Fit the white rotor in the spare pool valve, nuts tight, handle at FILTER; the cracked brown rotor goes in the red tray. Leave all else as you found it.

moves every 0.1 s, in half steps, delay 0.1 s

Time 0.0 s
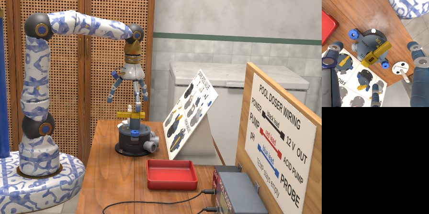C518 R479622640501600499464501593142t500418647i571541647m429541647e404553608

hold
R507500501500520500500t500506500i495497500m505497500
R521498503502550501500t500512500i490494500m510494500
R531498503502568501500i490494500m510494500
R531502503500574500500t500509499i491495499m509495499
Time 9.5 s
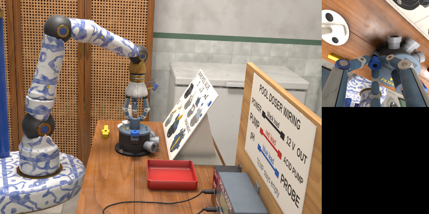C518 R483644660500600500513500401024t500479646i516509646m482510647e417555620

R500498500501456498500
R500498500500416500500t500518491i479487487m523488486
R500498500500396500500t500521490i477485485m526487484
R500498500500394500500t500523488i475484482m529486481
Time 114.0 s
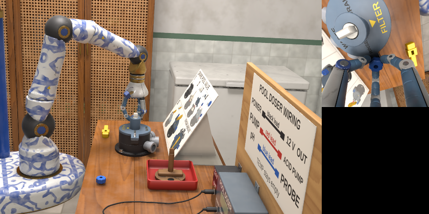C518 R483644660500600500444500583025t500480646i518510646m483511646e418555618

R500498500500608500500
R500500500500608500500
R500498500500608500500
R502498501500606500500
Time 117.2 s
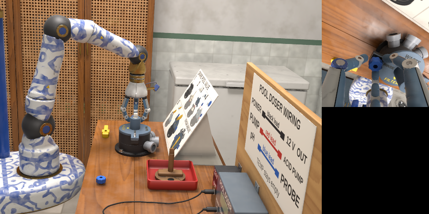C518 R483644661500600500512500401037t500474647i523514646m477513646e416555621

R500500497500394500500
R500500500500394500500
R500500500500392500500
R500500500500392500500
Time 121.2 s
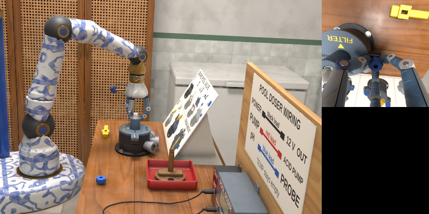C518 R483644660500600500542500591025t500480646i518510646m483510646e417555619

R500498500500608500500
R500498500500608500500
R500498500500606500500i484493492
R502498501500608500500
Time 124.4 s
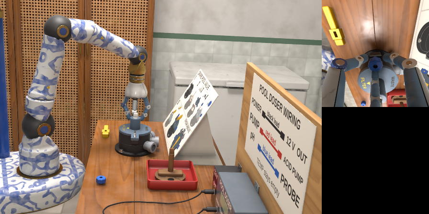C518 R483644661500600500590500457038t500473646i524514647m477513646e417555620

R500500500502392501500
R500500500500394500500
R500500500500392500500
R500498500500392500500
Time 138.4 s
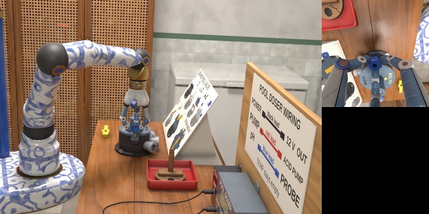C518 R485639619500600500416500555025t500479646i517510646m483510646e425569565

R500500503
R502502504
R500506503
R500508500
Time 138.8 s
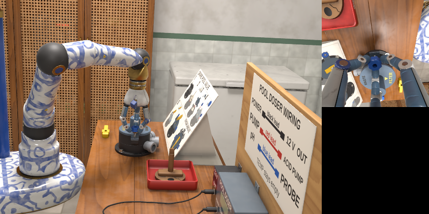C518 R485639620500600500417500555025t500479646i518510647m483510646e425569566

R500508500
R502508501
hold
hold
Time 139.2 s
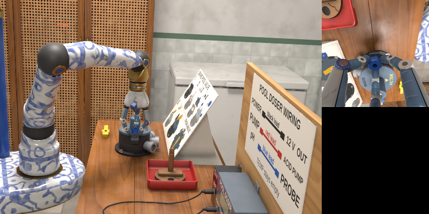C518 R485641620500600500417500555025t500479646i518510647m483510646e426569566

Rt500511495i487491493m511491494
Rt500510496i488492494m509492495
R500502500
R500508500
R500514500
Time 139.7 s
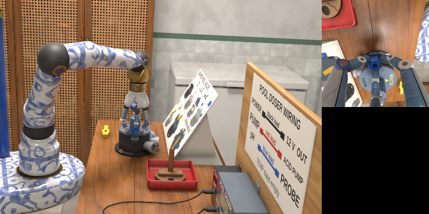C518 R485641620500600500417500555025t500479646i518510647m483510646e426569565

R500510500
Rm510492495
Rt500512495i486491493m512491494
Rt500513494i485490491m514490492
R501504498501508498500i484489491m514489492
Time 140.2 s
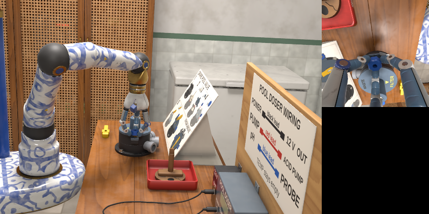C518 R485643620500600500417500555025t500479646i517510646m483510646e426569565

R501504498500544500500
R501504498500582500500
R501502498500598500500
R501502498500602500500
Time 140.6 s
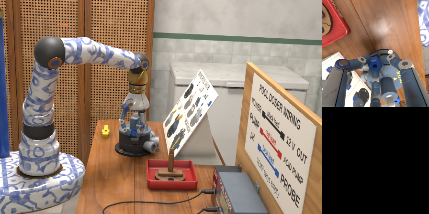C518 R485643620500600500445500584024t500479646i517510646m483510646e422565570

R501502498499604502500
R501502498499604502500
R501502498497604500500e474476570
R500502497498604499500
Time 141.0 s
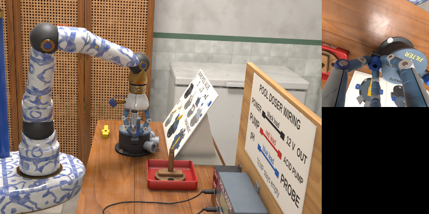C518 R485643620500600500519500598024t500479646i517510646m483510646e415558585

R500500497500602500500
R501500498500602500500
R501500498500604500500
R498500499500604500500
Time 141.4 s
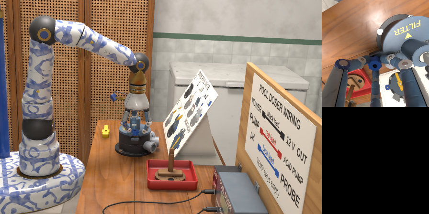C518 R485643620500600500582500557024t500479646i517510646m483510646e410554600

R498500499499602502500
R500500500499602502500
R500500500499602502500
R498500499500602500500
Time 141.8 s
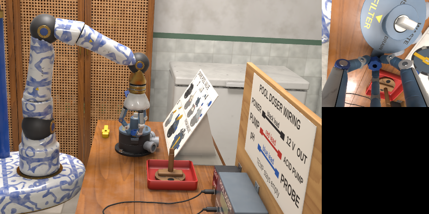C518 R485643619500600500598500483024t500479646i517510646m483510646e409554606

R499500502500600500500
R499500502500600500500
R499500502499602502500
R500500500500602500500
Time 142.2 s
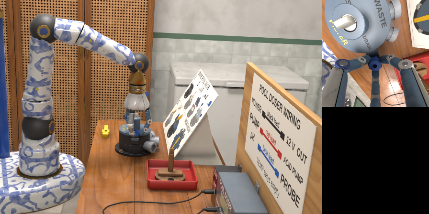C518 R485643619500600500559500419024t500479646i517510646m483510646e409554607

R499500502500602500500
R499500502502602501500t500510496i488492494m510491494
R500500503500602503500t500503499i496497498m503497498
R500500503499594502500t500499500i501500500m499500500
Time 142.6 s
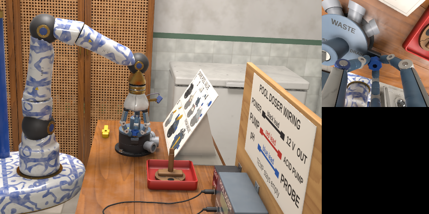C518 R485643619500600500485500401025t500479646i517510646m483510646e409553607

R500500503500558500500t500499500i501500500m499500500
R500500500500520500500t500498500i501500500m498500500
Rt500497500i501501500m498500500
Rt500496500i503502500m496501500
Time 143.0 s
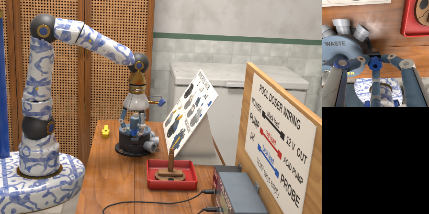C518 R485643619500600500452500412029t500477646i520511647m481512647e409553608

Rt500498500
Rt500499500i503502500
R500500500500468500500t500499500m498501500
R500500500500426500500
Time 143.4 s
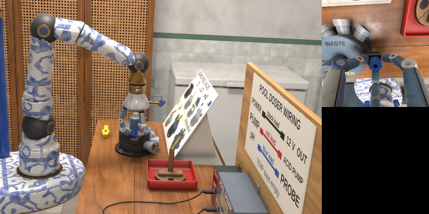C518 R485643619500600500455500411036t500474646i523513647m478513647e409553608

R500500500501404498500m499500500
R500500500501398498500
R500500500501396498500
R500500500500396500500
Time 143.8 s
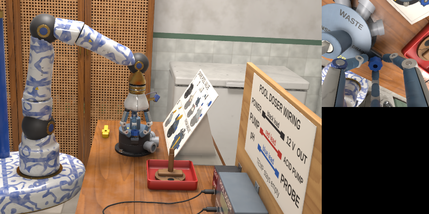C518 R485643620500600500525500403037t500474646i523513647m477513647e409553608

R500500500500398500500
R500500500501398498500
R500500500501396498500
R500500500500396500500
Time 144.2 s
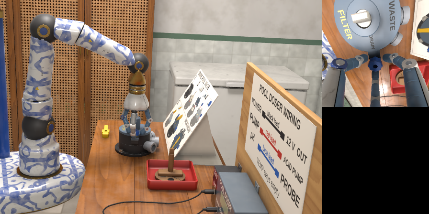C518 R485644620500600500586500449037t500474646i523513647m477513647e409553608

R500500500500396500500
R500498500500398500500
R500498500501398498500
R500500500501396498500
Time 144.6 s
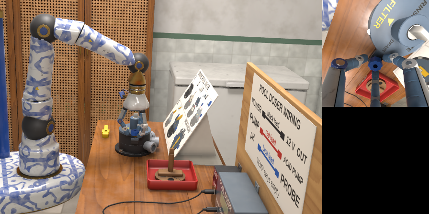C518 R485643620500600500597500525037t500474646i523513647m477513647e409553608

R501500498500396500500
R500500500500398500500
R500500500500396500500
R500500500501398498500
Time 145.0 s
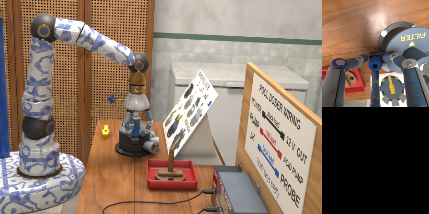C518 R485643620500600500551500586037t500474646i523513647m477513647e409553608

R502500501501396498500e501500493
R500500500500396500500
R500500500500396500500
R500500500501396498500
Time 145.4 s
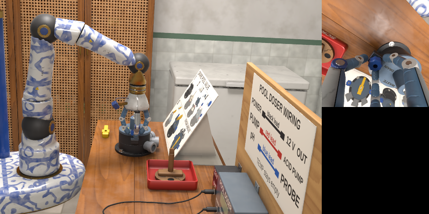C518 R485644620499600500475500597037t500474646i523513647m477513647e409554608

R500500500501398498500
R500500500500396497500i499499500m501499500
R500500500500396497500t500504500i495497500m504497500
R500498500501398498500
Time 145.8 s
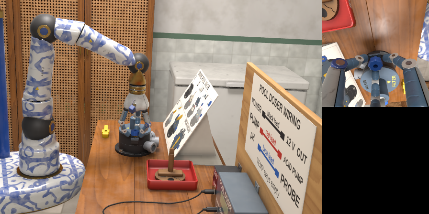C518 R485644620500600500414500551037t500474646i523513647m477513647e409554607

R500500500500430500500t500504500i495497500m504498500
R500500500500470500500t500504500i495497500m505498500
Rt500499500i500500499m505498500
R500500500500500500500t500501500i498499499m502500500
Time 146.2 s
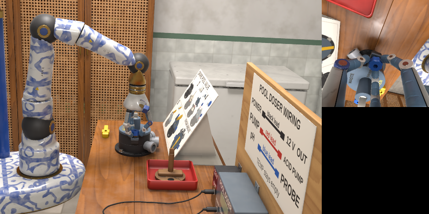C518 R485643620500600500401500511028t500478647i519511647m481510647e409554607

R500500500500502500500t500505498i492495496m507496496
R501500498500532500500t500507497i490494495m509495495
R501500498500576500500t500507497i490494495
R501500498499602502500t500507497i488494495m510494495
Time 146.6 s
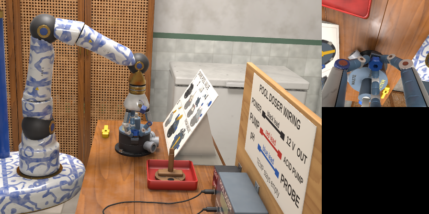C518 R485644620500600500404500528026t500478646i518510646m483510646e409554607

R500498500499608502500t500508497i487493494m511493494
R500498500499608502500t500510496i485492493m513491493
R500498500500608500500t500511495i483492491m514491492
R500498500500608500500t500512495i482492491m515490491
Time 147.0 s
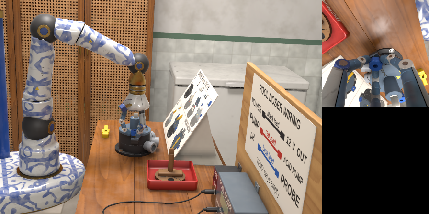C518 R485644620500600500455500589025t500479646i518510646m483510646e409554608

R500498500499610502500m515490492
R502498501499608502500
R500498500500608500500
R500498500500608500500
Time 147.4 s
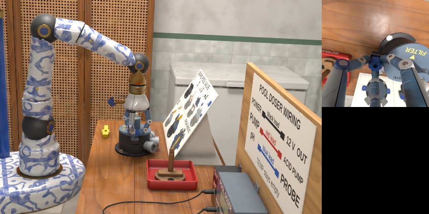C518 R485644620500600500534500594025t500479646i518509646m483510646e409553608

R500498500500610503500
R500498500502608501500
R500498500500608500500
R500498500499608502500
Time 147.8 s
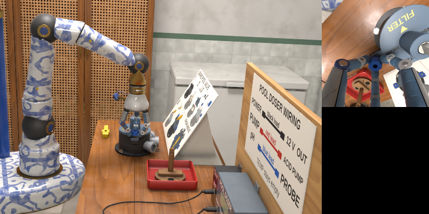C518 R485644619500600500592500539025t500479646i518509646m483510646e409553608

R502498501499610502500
R500498500500608500500i482493491
R500498500500608500500
R500498500500608500500
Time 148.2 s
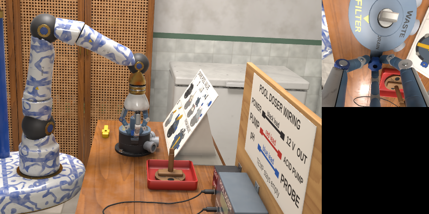C518 R485644620500600500591500459025t500479646i517510646m482509646e409553609

R500498500499608502500
R500498500499608502500
R500498500500608500500
R500498500500608500500
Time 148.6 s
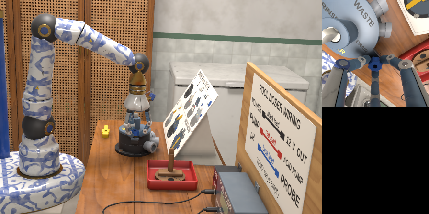C518 R485644619500600500532500405025t500479646i517510646m482509646e409553609

R500498500500610500500
R500498500500608500500
R500498500500608500500t500511495i484494492m514492493
R502498501499608502500t500505498i493497497m506496497
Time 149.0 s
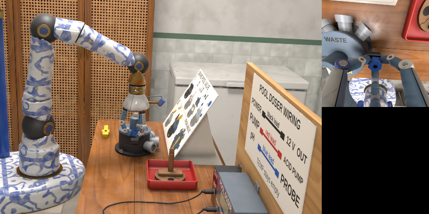C518 R485644619500600500452500412025t500479646i517510646m482510646e409553609

R502498501499606502500t500499500i501500500m499500500
R500498500500576500500i501500500m499500500
R500498500500532500500t500498500i501500500m499500500
R500500500t500497500i501501500m498500500
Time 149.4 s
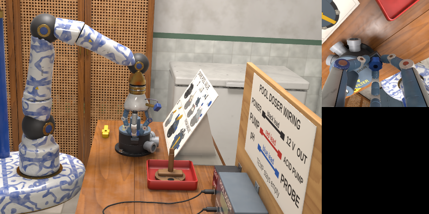C518 R485644619500600500409500458028t500478646i519511647m481511647e409553609

Rt500496500i502502500m497501500
Rt500498500i502503499
R500500500500498500500t500499500
R500500500500468500500t500499500i502501500m498501500
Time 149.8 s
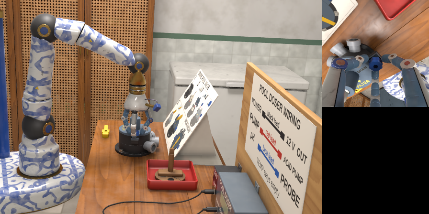C518 R485644620500600500409500459034t500474646i521513646m478512647e409553609

R500500500500424500500
R500500500501398498500m499501500
R500498500501392498500i501500500
R500498500501392498500
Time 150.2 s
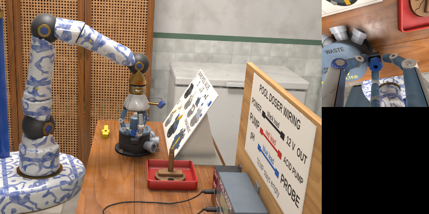C518 R485644620500600500447500415037t500474646i523513647m477513647e409553609

R500500500500392500500
R500500500500392500500
R500500500501394498500
R500500500501392498500
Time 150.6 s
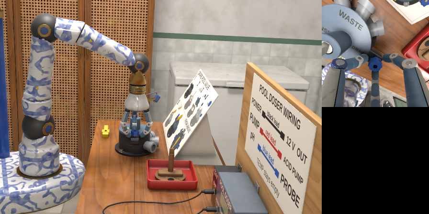C518 R485644620500600500525500403037t500474646i523513646m477513647e409553609

R500500500500392500500
R500500500500392500500
R500500500501394498500
R500498500501392498500
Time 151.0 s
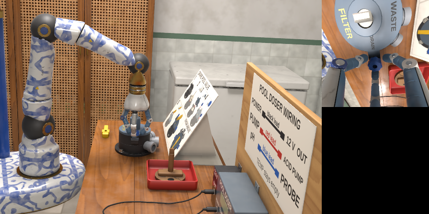C518 R485644620500600500588500452037t500474646i523513646m477513647e409553609

R500498500500392500500
R500500500500392500500
R500500500500392500500
R500500500500392500500
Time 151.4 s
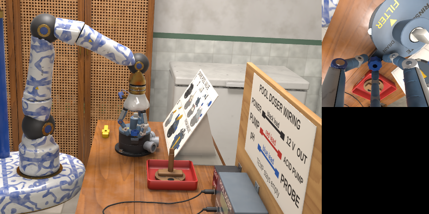C518 R485644620500600500595500531037t500474646i523513646m477513647e409553609

R500500500501392498500
R501500498501392498500
R501500498500392500500
R500500500500392500500
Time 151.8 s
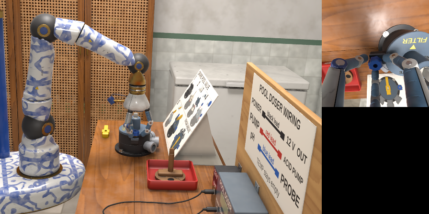C518 R485644619500600500542500591037t500474646i523513646m477513647e409553609

R500500500501392498500
R500498500501392498500
R499500502498392499500
R499500502498392499500
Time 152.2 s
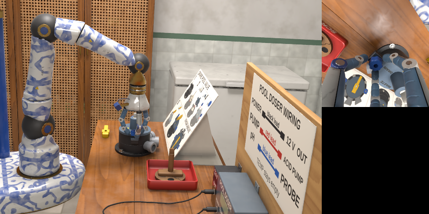C518 R485644619500600500462500593037t500474646i523513646m477513647e409553609

R500500500501394498500i499500500m502499499
R501500498501392498500t500504500i496498500m505497499
R500500500501392498500
R500498500500424500500i496498500m504498500
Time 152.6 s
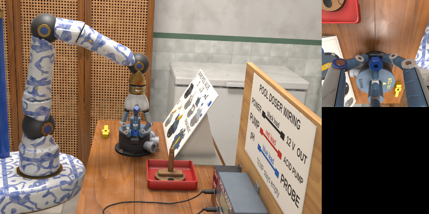C518 R485644620500600500406500535033t500475646i521513646m479512646e409553609

R500498500500468500500t500504500i496498500m504498500
R500500500t500504500i496497500m501500500
Ri500499500m499501500
R500500500500504500500t500502499i496497498m505498498
